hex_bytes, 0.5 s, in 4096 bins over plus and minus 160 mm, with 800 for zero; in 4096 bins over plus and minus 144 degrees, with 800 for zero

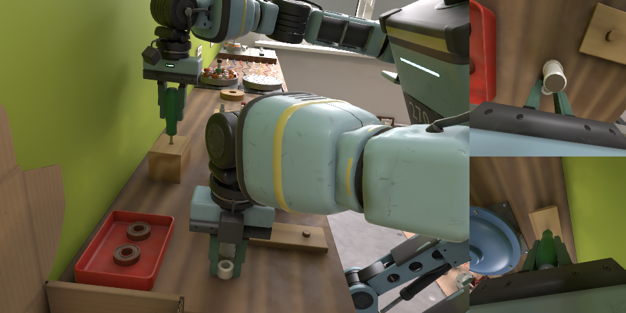R -113 246 734, 0 100 1, -99 -1 10, 27. L 21 372 417, -1 100 1, 100 1 -4, 24. Base. Camera 387, 4 42 91, 100 -9 0

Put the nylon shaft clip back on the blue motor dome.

8028008108008008008C0800800800800800800FF6800800800
